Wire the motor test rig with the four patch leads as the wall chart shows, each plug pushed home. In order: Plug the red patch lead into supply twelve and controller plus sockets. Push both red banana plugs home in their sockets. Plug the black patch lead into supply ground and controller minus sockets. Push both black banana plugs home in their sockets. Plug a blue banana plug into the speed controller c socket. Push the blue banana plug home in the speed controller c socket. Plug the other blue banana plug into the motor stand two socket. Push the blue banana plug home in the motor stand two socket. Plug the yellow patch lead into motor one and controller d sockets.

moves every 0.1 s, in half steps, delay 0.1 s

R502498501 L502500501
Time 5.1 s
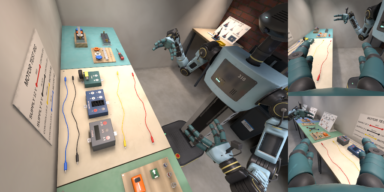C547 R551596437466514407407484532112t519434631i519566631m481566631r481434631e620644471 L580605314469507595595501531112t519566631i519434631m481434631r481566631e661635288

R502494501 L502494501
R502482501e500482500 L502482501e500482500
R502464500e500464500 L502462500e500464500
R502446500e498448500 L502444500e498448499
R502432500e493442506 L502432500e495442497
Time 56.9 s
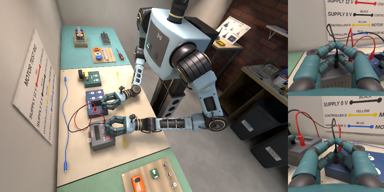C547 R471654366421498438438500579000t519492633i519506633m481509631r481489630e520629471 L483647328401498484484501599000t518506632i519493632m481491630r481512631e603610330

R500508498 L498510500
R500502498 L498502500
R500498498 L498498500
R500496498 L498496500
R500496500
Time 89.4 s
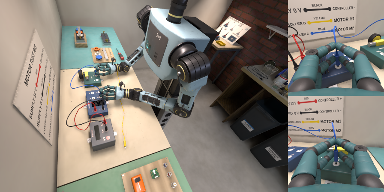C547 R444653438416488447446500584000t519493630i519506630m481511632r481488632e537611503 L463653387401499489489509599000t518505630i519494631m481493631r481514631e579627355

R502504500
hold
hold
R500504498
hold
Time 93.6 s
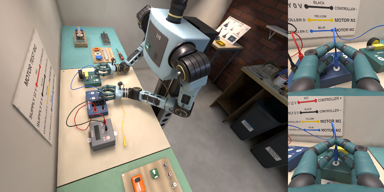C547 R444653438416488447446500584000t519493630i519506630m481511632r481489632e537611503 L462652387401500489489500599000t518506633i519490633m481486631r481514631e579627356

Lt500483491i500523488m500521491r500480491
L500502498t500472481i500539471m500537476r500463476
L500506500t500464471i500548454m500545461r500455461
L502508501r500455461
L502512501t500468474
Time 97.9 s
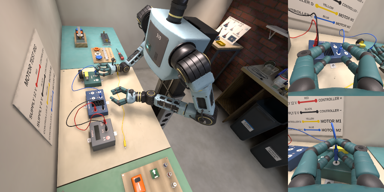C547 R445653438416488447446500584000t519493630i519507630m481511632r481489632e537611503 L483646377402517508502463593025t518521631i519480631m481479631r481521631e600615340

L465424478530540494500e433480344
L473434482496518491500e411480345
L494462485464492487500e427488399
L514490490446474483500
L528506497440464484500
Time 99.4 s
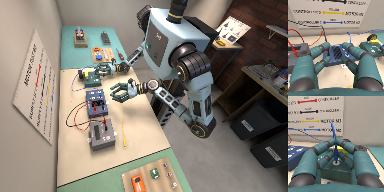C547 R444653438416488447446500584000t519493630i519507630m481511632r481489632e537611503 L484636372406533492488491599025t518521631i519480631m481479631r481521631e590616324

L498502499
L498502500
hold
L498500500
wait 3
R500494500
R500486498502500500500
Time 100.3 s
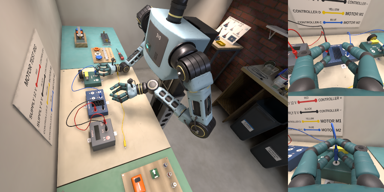C547 R444653438416488447446500584000t519493630i519507630m481511632r481489632e537611503 L483636372406533492488491599025t518521631i519480631m481479631r481521631e590617324

R500474494509502496500
R501466489518502489500
R503466487527500485500
R502472485536496480500
R502482483540490479500
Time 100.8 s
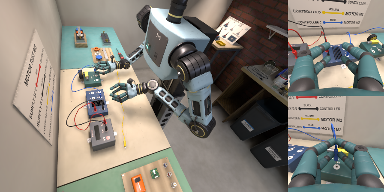C547 R444649437416499446447495584000t519493630i519507630m481511632r481489632e541608504 L483636372406533492488491599025t518521631i519480631m481479631r481521631e590617324

R502488483542488479500
R504494483542486479500
R508498482542484479500
R512502482542482479500
R516504481542480479500
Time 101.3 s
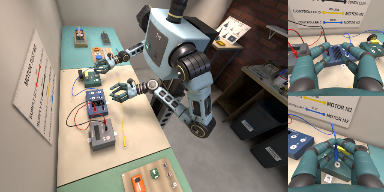C547 R445648433423528443437480575000t519493630i519507630m481511632r481489632e546604505 L483636372406533492488491599025t518521631i519480631m481479631r481521631e590617324

R519508485540480479500
R523512484540478479500
R528516487539476482500
R530520488539474484500
R532522490539472484500
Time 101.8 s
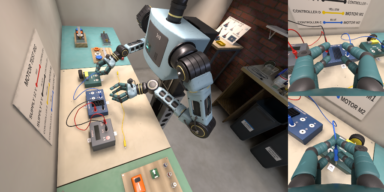C547 R450650430437554444424470557000t519493630i519507630m481511632r481489632e544604505 L483636372406533492488491599025t518521631i519480631m481479631r481521631e590617324

R535522491538470486500
R538522494538470486500e445494529
R539524498538470486500
R537524501538470486500
R536524505538470486500
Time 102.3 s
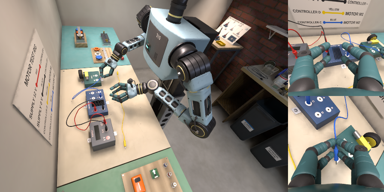C547 R458656429456576451410467529000t519493630i519507630m481511632r481489632e533604511 L483636372406533492488491599025t518521631i519480631m481479631r481521631e590617324

R535522508538470486500
R533520508537470484500
R532518510539470484500
R528518513539472484500
R525518516539472482500
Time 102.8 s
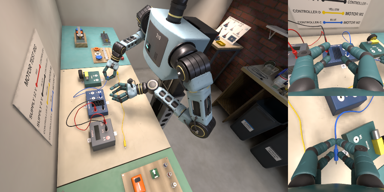C547 R465660430472589465404471504000t519493630i519507630m481511632r481489632e524604513 L483636372406533492488491599025t518521631i519480631m481479631r481521631e590617324

R521518517538474480500
R515518519538474480500
R514520521538474478500
R508526525533476477500
R507532527528480478500
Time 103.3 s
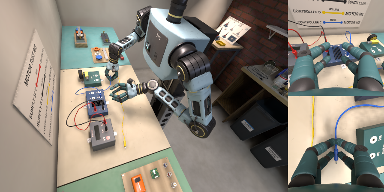C547 R469665435492599488403489478000t519493630i519507630m481511632r481489632e510609509 L483636372406533492488491599025t518521631i519480631m481479631r481521631e590617324

R504536524518486483500
R503534518511492487500
R501524510
hold
L502500500
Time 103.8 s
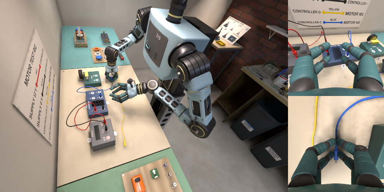C547 R470671439501600497404500471000t519493630i519507630m481511632r481489632e507610507 L483636372406533492488491599025t518521631i519480631m481479631r481521631e590617324

Rt500514493i500479488m500474486r500525486
Rt500525484i500463472m500459470r500540470
Rt500530477i500457460m500453457r500547457
R502502500t500529478m500454458r500546458
hold
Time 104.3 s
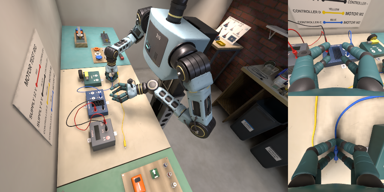C547 R470671439501600497404500471000t519496629i519505630m481509631r481490631e506610507 L483636372406533492488491599025t518521631i519480631m481479631r481521631e590617324

Rt500528480i500459462m500455460r500545460
Rt500525483i500461467m500458465r500541466
Rt500520487i500467474m500464472r500535473
Rt500503497i500488492m500484490r500515491
Rt500486502i500512501m500508499r500492500
Rt500482502i500518501m500514500r500485500
Ri500518502m500516501r500484501
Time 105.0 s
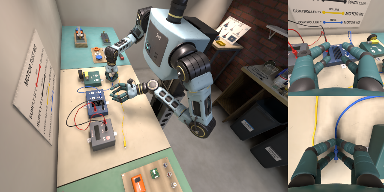C547 R470671439501600497404500471002t519489629i519508629m481511630r481488630e507610507 L483636372406533492488491599025t518521631i519480631m481479631r481521631e590617324

Rm500512501
hold
hold
hold
hold
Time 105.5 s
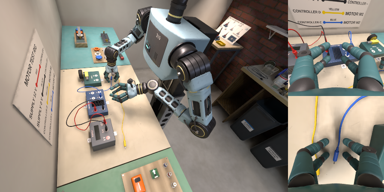C547 R470671439501600497404500471029t519477631i519523631m481524631r481475631e507610507 L483636372406533492488491599025t518521631i519480631m481479631r481521631e590617324

R500498500r500500501
hold
R500492500m500500501
R502484500m500499500r500501500
R502474500m500498500
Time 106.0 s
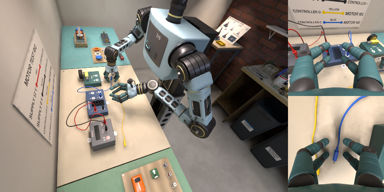C547 R470671439501600497404500471030t519477631i519523631m481525631r481475632e507610507 L483636372406533492488491599025t518521631i519480631m481479631r481521631e590617324

R502466500r500502499
R500470500
hold
hold
hold
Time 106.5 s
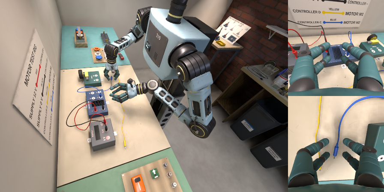C547 R470666439501600497404500471030t519477631i519523631m481524631r481477631e506609508 L483636372406533492488491599025t518521631i519480631m481479631r481521631e590617324

hold
Rt500499500r500499500
Rt500491502i500508502m500508502r500491502
Rt500477504i500523504m500523504r500477504
Rt500466502i500536502m500536502r500464502
Rt500467498i500536498m500536498r500465498
Rt500477496r500475496
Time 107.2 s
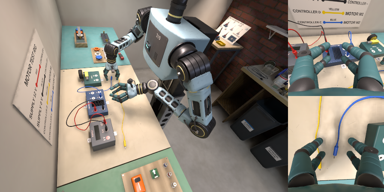C547 R470665439501600497404500471081t519450635i519547635m481548635r481452635e506609508 L483636372406533492488491599025t518521631i519480631m481479631r481521631e590617324

Rr500487497
hold
hold
R500502498500506500500t500509500i500492500m500492500r500508500
R499504496500514500500t500512500i500488500m500489500r500512500
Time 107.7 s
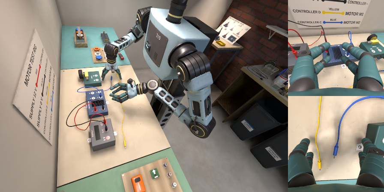C547 R470665439501600497404500471112t519434631i519565631m481566631r481434631e506609508 L483636372406533492488491599025t518521631i519480631m481479631r481521631e590617324

R499506496500520500500t500512500i500488500m500489500
R499506496500522500500t500511499i500489499m500490499r500510499
R500508498500522500500t500512499i500489500m500490500r500511500
R498506499500522500500t500512493i500489495m500489498r500511498
R500504498t500514486i500488488m500489491r500512491
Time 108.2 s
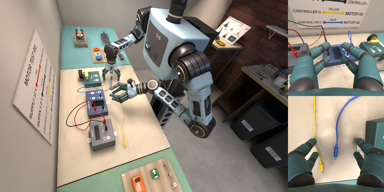C547 R469667439501600496401500485078t519454630i519548631m481549631r481451631e508611506 L483636372406533492488491599025t518521631i519480631m481479631r481521631e590617324

R500502498t500516483i500484484m500488487r500513486
Rt500513486i500485484m500484483r500516483
Rt500510490i500488488m500486486r500513486
Rt500503497i500492492m500489490r500510490
Rt500502498i500497497m500493494r500503496
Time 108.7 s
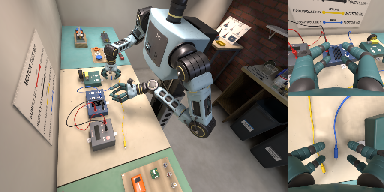C547 R469667438501600496401500490037t519474611i519528613m481529614r481471614e508612506 L483636372406533492488491599025t518521631i519480631m481479631r481521631e590617324

Rt500502499i500498498m500498497r500502497
Rm500498498r500502498
Rt500502499i500496498m500497499r500504498
Rt500507496i500488493m500489494r500512494
Rt500499500i500500499m500500499r500501500
Rm500502500r500498500
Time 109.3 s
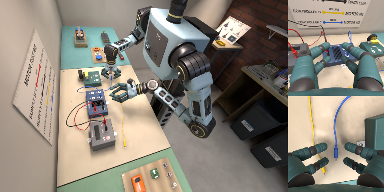C547 R469667438501600496401500490028t519478608i519522608m481522609r481478609e508612506 L483636372406533492488491599025t518521631i519480631m481479631r481521631e590617324

Rt500496502r500495502
hold
Ri500501501
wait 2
R502524500t500505500i500495500m500495500r500505500
R502546500
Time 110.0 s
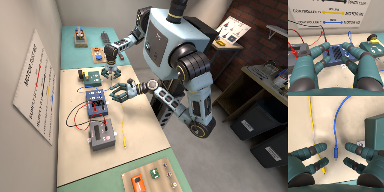C547 R469667438501600496401500490032t519476609i519524609m481524609r481476609e508612506 L483636372406533492488491599025t518521631i519480631m481479631r481521631e590617324

R502554500t500505500i500495500
R502544500t500505497i500493496m500493496r500507496
R501530498t500501500i500499500m500499500r500501500
R501520498
Rm500502502
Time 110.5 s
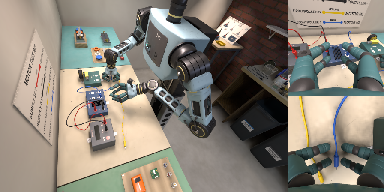C547 R469676438501600497401500490018t519483608i519517607m481517607r481483607e509613504 L483636372406533492488491599025t518521631i519480631m481479631r481521631e590617324

Ri500501501
hold
Rr500499501
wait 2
Rt500505500i500495500m500496501r500504501
hold
Rt500505500i500495500m500496501r500504501
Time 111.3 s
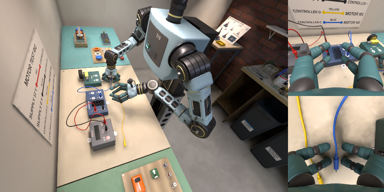C547 R469677438500600497401500489017t519484609i519517609m481516608r481484608e510614504 L483636372406533492488491599025t518521631i519480631m481479631r481521631e590617324

Rt500505500i500495500m500496501r500504501
Rt500505500i500495500m500496501r500504501
Rt500505500i500495500m500496501r500504501
Rt500505500i500495500m500501500r500499500
Rt500505500i500495500r500499500
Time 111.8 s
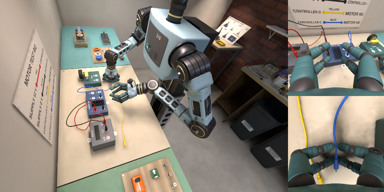C547 R469677438500600497401500489002t519491609i519510609m481512609r481488609e509614504 L483636372406533492488491599025t518521631i519480631m481479631r481521631e590617324

Rt500505500i500495500
Rt500505500i500495500
Rt500502499i500496499
Rt500507494i500489492m500490494r500510494
R500504500t500513487i500481481m500481485r500519484
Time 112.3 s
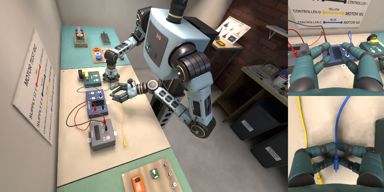C547 R469677438500600496401500489000t519494611i519508610m481513609r481487609e510614504 L483636372406533492488491599025t518521631i519480631m481479631r481521631e590617324

Rt500517482i500477473m500477478r500523477
Rt500516483i500477474
Rt500516484m500480481r500521479
Ri500478475m500481481
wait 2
R498482499494506508500
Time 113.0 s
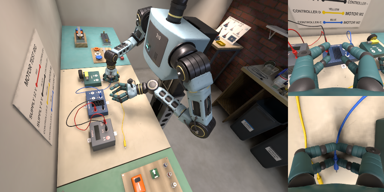C547 R469677438501600497401500489000t519495609i519507609m481509606r481490608e509614504 L483636372406533492488491599025t518521631i519480631m481479631r481521631e590617324

R493464498485512514500
R486450493473520523500i500478476m500482482
R479448491462526528500i500477475m500481481
R474450488454528530500
R470452487452530531500
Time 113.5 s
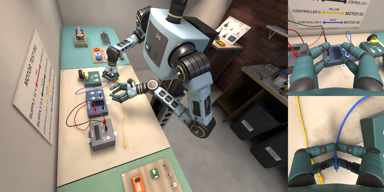C547 R466670437487597482401487502000t519495609i519507609m481509606r481491607e517608511 L483636372406533492488491599025t518521631i519480631m481479631r481521631e590617324

R467454486450532529500
R464454487449532528500
R462456487448534524500
R460456488448534522500
R460456488447536520500
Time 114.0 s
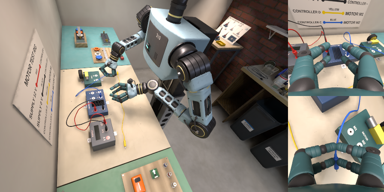C547 R458660433463582456408475531000t519495609i519507609m481509606r481491607e531603513 L483636372406533492488491599025t518521631i519480631m481479631r481521631e590617324

R460458490447536520500
R461460493447536520500
R462462497447534520500
R465464501446532522500
R466468505446530524500
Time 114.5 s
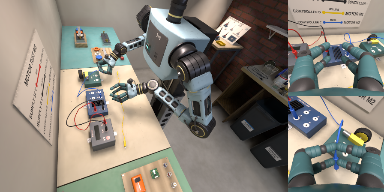C547 R451652431443559443421479558000t519495609i519507609m481509606r481491607e541603509 L483636372406533492488491599025t518521631i519480631m481479631r481521631e590617324

R469474508445528527500
R470480510445526529500
R472486511446524532500
R472492513448522532500
R477506514452520531500
